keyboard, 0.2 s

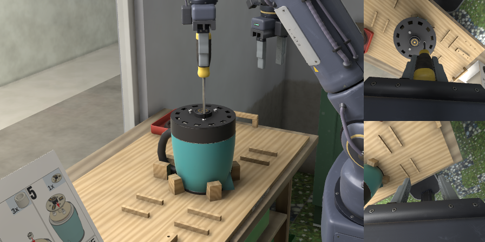R 228 398 1390, 0 100 0, 80 1 59, 56. L 40 316 1140, 0 100 0, 1 0 -100, 29. Base. Camera 652, -1 38 93, 100 2 0

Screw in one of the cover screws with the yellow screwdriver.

L> r11 q1 x29
